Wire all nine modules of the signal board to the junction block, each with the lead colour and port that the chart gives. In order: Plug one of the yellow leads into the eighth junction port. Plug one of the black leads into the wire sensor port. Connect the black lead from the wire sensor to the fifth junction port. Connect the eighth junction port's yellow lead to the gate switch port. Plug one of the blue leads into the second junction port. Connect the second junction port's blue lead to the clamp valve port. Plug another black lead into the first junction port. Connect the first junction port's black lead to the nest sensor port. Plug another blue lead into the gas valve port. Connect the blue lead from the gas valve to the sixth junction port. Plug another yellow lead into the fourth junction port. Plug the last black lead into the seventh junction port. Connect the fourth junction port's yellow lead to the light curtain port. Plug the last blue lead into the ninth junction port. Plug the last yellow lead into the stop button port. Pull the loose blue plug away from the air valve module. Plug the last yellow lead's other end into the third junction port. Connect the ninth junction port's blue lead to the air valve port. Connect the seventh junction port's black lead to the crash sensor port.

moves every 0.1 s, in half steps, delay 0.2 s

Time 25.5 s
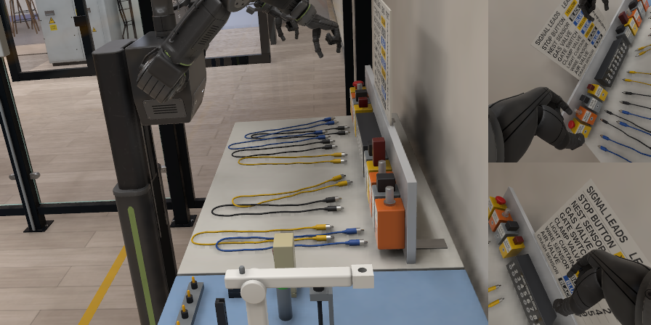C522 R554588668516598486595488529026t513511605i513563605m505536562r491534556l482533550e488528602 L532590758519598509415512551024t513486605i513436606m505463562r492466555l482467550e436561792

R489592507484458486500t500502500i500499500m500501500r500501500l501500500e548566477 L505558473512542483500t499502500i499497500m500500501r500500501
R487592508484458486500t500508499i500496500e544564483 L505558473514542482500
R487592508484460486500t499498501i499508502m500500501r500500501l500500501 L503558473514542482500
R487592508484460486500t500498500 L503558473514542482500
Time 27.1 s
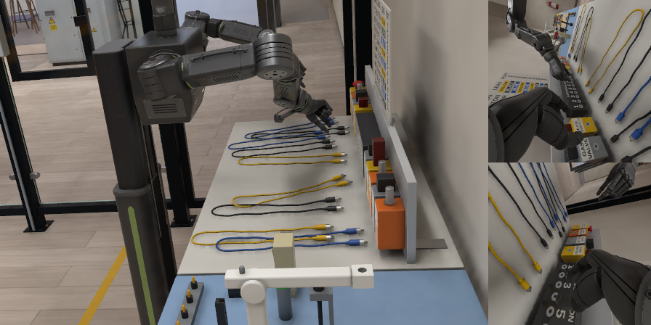C522 R550648674560579488527494596018t513517604i513561605m505536562r492534555l482533550e509571595 L538629741560580495499507600018t513482604i513439605m505463562r492466556l482467550e447576796

R498570500e500574496
R498546498500496498500e497558494 L498504496502504498500
R500526496e497536494
Re497518494
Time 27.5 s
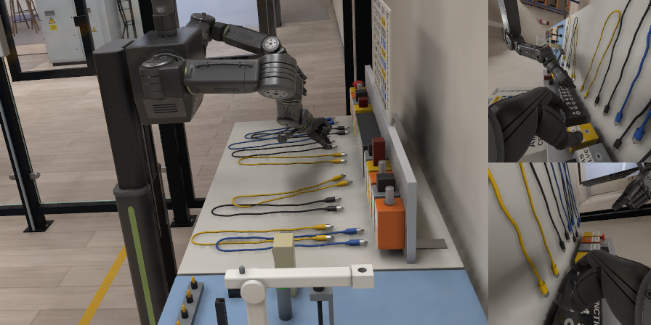C522 R550662675564577491517497599018t513517604i513561605m505536562r492534555l482533550e510583595 L539635739564577491511503599018t513482604i513439605m505463562r492466556l482467550e452579796

hold
R498500498
R498500498
hold
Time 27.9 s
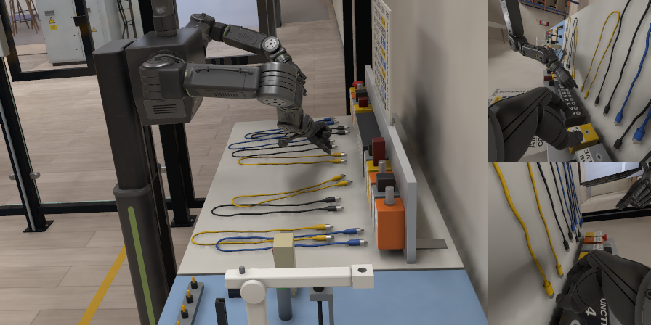C522 R550664674564577492516497599018t513517604i513561605m505536562r492534555l482533550e510588594 L539635739564576490511503599018t513482604i513439605m505463562r492466556l482467550e452579796

hold
hold
hold
R496498496 L496496496
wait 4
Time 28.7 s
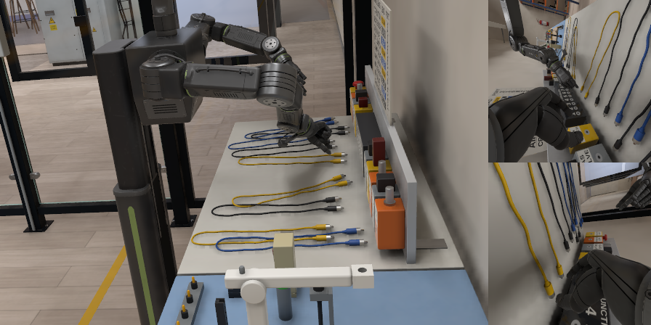C522 R550664674564577492517497599018t513517604i513561605m505536562r492534555l482533550e509588594 L539634739564576490511503599018t513482604i513439605m505463562r492466556l482467550e451579796

R498512500t500505500i500495500
R500526502500498500500
R500538502
R500544500t500504500i500495500
R500542500i500495500
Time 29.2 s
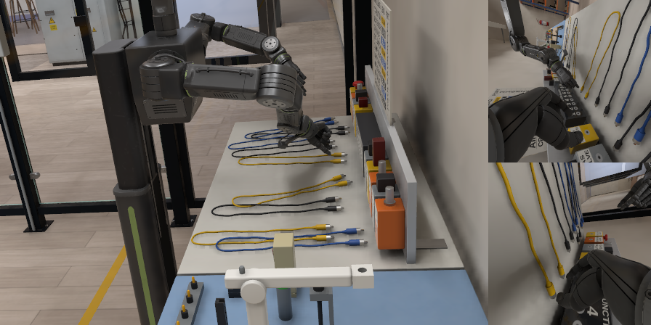C522 R550666674564577492516497599014t513520604i513558605m505536562r492534555l482533550e509590594 L539634739564576490511503599018t513482604i513439605m505463562r492466556l482467550e451579796

R498538498t500503500i500495500
R498526498t499503500i500495500
Rt499503500i500495500
Rt500503500i501495500
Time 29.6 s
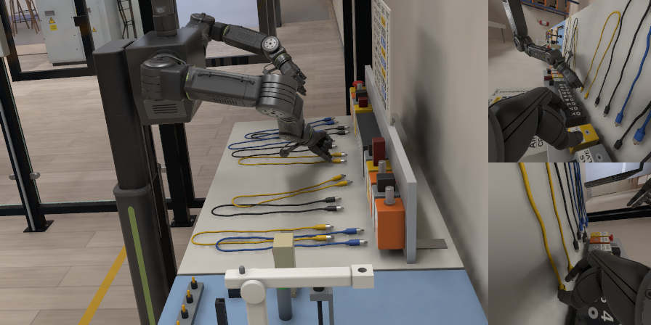C522 R550673675564577492516497599008t513524604i513552605m505536562r492534555l482533550e509596595 L539634739564577490511503599018t513482604i513439605m505463562r492466556l482467550e451579796

Rt500504500i501494500
Ri501494500
Rt500504500
Rt500504500
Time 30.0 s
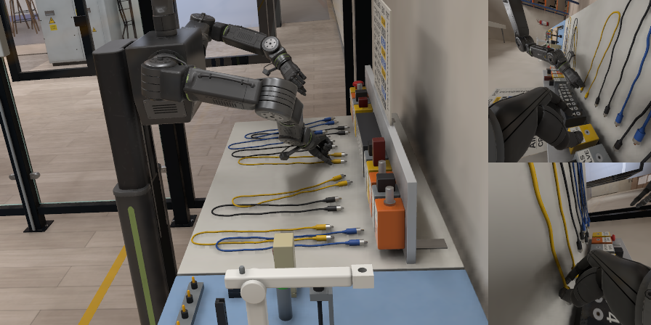C522 R550675675564577492516497599001t512528604i514547606m505536562r492534555l482533550e508598595 L539634739564576490511503599018t513482604i513439605m505463562r492466556l482467550e451579796

Rt501504499i501493498
Rt501510497i502488496m500500498r500500498l500500498
Rt502515495i503483493m500500497l501500498
R498486498r500500497
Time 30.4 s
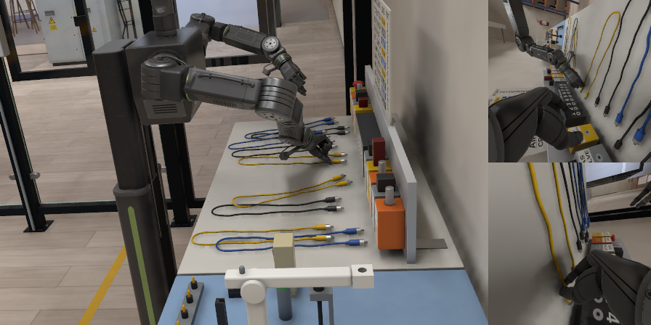C522 R550675675564577492516497599000t512529605i514545606m505536562r492534555l482533550e508598595 L539634739564576490511503599018t513482604i513439605m505463562r492466556l482467550e451579796

R494464499m500500497l501501498e506466499
R491440489500498500500t501510497i502488496m500500497r500500498l501500498e507440491
R489420471t501506498i502491497r500500498l500500498e501424472
R491426439500496500500t501507498m500500497r500500498l500500498
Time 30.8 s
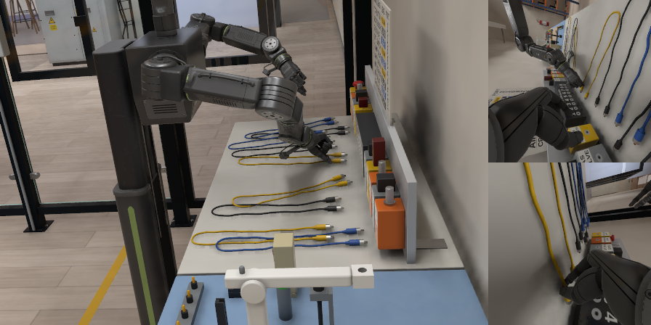C522 R550673675564577492516497599000t512530605i514544606m505536559r492534553l483533548e509596595 L539634739564577490511503599018t513482604i513439605m505463562r492466556l482467550e451579796

R495448404500496500500t501509497i502489496r500500498
R500474377500496500500t501511497i501488496r500500498l500501498
R503490363500496500500t501512496i501487495m500501498r500500498
R508498376t501513496i502485494r500501498
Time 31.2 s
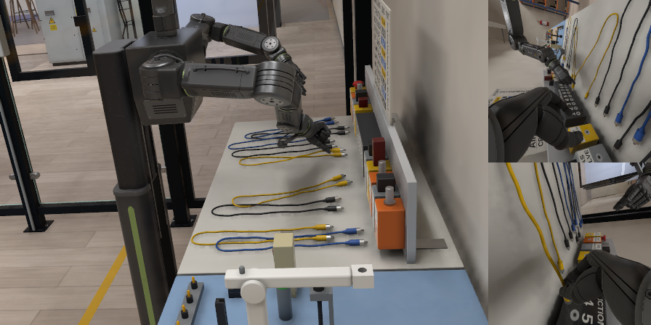C522 R549662667564577493514497599000t513529605i515543606m505536555r492534551l482533546e507585586 L539634739564576490511503599018t513482604i513439605m505463562r492466556l482467550e451579796

R518500407t502515495i503484494l500501499
R522502443r500501499
R517502470t501511497i501489496m500500499r500501499l500501499
R510500485t501509498i501492497
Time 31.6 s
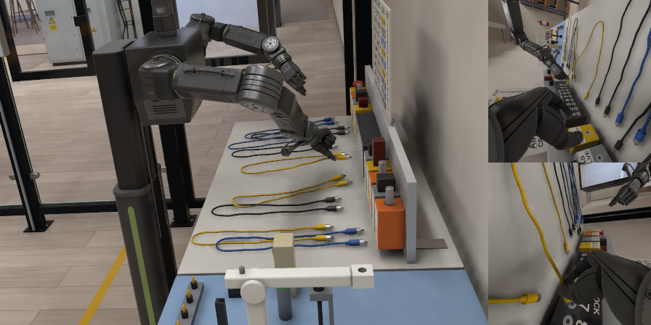C522 R550661648564577495512497599000t513529605i515542605m505537553r492535548l482534544e499583570 L539634738564576490511503599018t513482604i513439605m505463562r492466556l482467550e451579796

Rm500500501r500501500
Rm500500502r500500501l500499501
hold
R498500498
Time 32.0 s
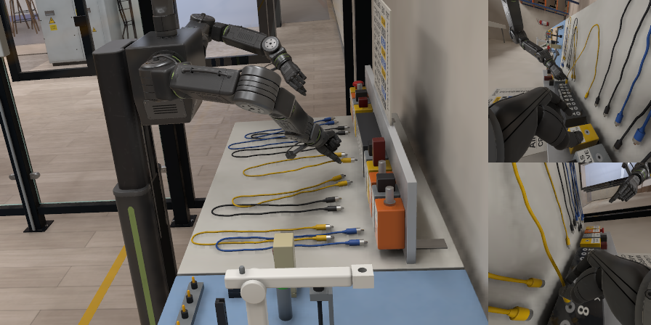C522 R553661644564577495512497599000t512529605i514543605m505537553r492536548l482535543e497583569 L539634739564576490511503599018t513482604i513439605m505463562r492466556l482467550e451579796

hold
R498500498500498500500
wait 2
R498498498
R500498498
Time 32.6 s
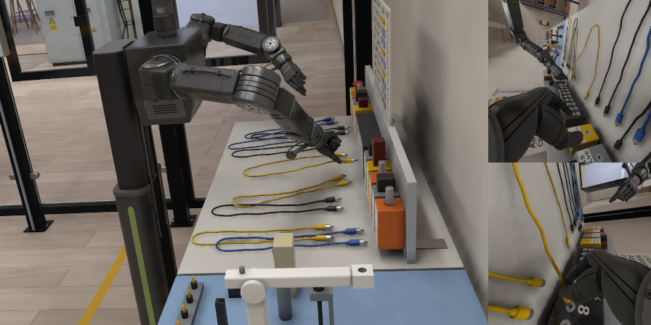C522 R553661644564577495511497599000t512529605i514542605m505537555r492535549l482534544e497583569 L539634739564576490511503599018t513482604i513439605m505463562r492466556l482467550e451579796

R506498499
R514498500
R518498500
R520498500
hold
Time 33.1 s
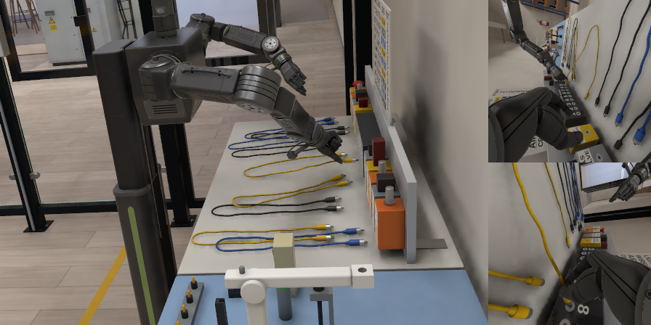C522 R554661644564577495511497599000t512529605i514542605m505537555r492535549l482534544e498583569 L539634739564576490511503599018t513482604i513439605m505463562r492466556l482467550e451579796

hold
Rt501510497i502490496m500500501
Rt501512497i502489496
Rt501513496i502488495m500500499r500500499
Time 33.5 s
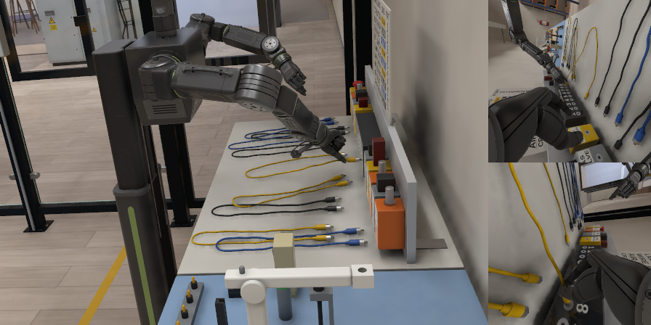C522 R556661644564577495511497599000t512529605i514542605m505537555r492535549l482534544e498583570 L539634739564576490511503599018t513482604i513439605m505463562r492466556l482467550e451579796

Rt501515495i502486494l500501499
R502500498500510500500t501516495i502484493m500500498r499501499e507498507
R504500500500524500500t502516494i503482492e512498517
R506500503500538498500r500501499
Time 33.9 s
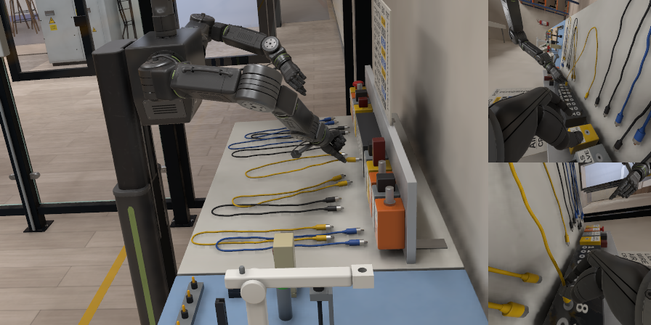C522 R556661644564577495511497599000t512530605i514543606m505538554r492535548l482534544e498583570 L539634739564576490511503599018t513482604i513439605m505463562r492466556l482467550e451579796

R509500505500546498500m500500499
R511500505500550498500
R514500502500550500500
R518500498500542500500
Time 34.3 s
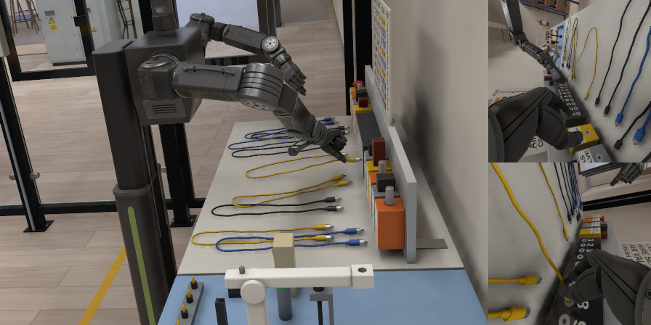C522 R557661644562577485527497596000t513530605i515543606m505537553r492536547l481535543e500583573 L539634739564576490511503599018t513482604i513439605m505463562r492466556l482467550e451579796

R524500495500528500500e515500526
R527500493
R527498491
R521500490500494498500
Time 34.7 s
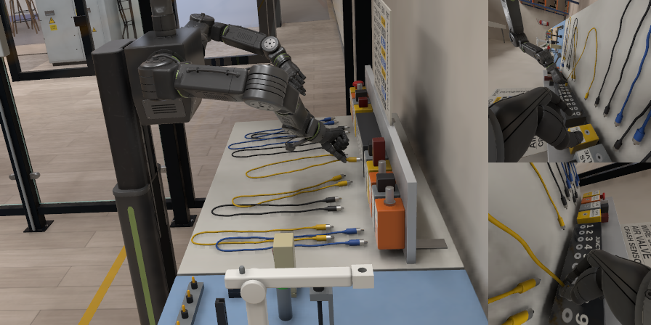C522 R558662645556577471549497587000t513528605i515542605m505537553r492536547l481535543e503585578 L538634739564576490511503599018t513482604i513439605m505463562r492466556l482467550e452579796

R511500491500478498500
R503500490500464498500
R497500488500454498500
R493500489500452498500
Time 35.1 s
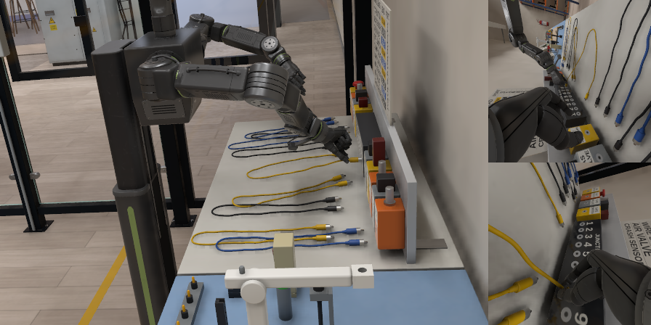C522 R560661645557577472547497588000t513525605i515538604m505537553r492536547l481535543e504584579 L538634739564576490511503599018t513482604i513439605m505463562r492466556l482467550e452580796

R491498489500450498500
R493498491500458498500
R493498493
hold
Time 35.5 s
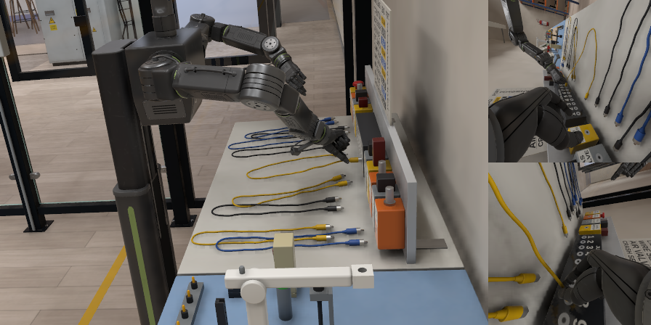C522 R559662644563577487524497597000t513526605i515539604m505537553r492536547l481535543e500583573 L539634739564576490511503599018t513482604i513439605m505463562r492466556l482467550e452580796

hold
R498498496500498500500t501518495i501488495
Rt501513497i501492497
Rt500512497i500493497m500500501r500499501
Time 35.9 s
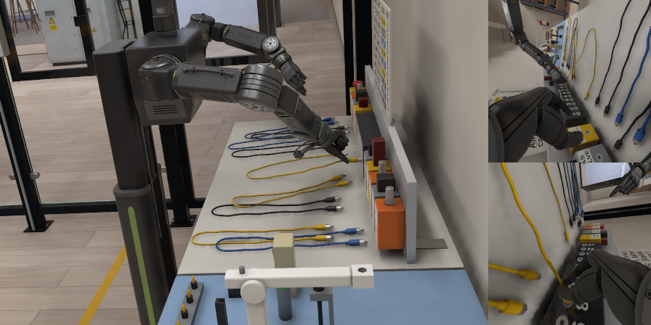C522 R558661644564576494512497599000t513526605i515540605m505537553r492536547l481535543e499583571 L539634739564576490511503599018t513482604i513439605m505463562r492466556l482467550e451579796

R498500498m500500502l501499501
hold
Rt501514496i502490496r500500501
Rt501513497i501492497
